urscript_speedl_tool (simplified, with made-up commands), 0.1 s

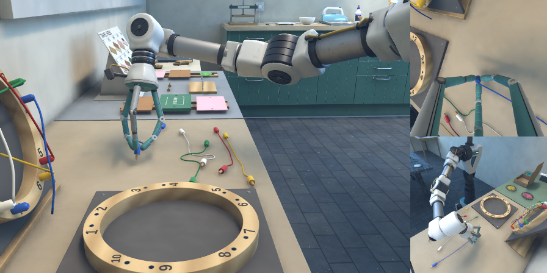R -167 341 928, -5 90 -42, 11 43 90, 13, tips 0 -14 198, 10 6 198, -10 6 198. Base. Camera 1145, 0 32 95, 100 0 0

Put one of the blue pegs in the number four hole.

speedl(in_tool([-0.008, -0.036, -0.039, -0.07, 0.10, 0.00]), a=5)
rq_move(241)
set_thumb([0.000, 0.012, -0.003])
set_index([-0.018, -0.014, -0.012])
set_middle([0.016, -0.006, -0.010])
set_base([0.000, 0.000, 0.00])
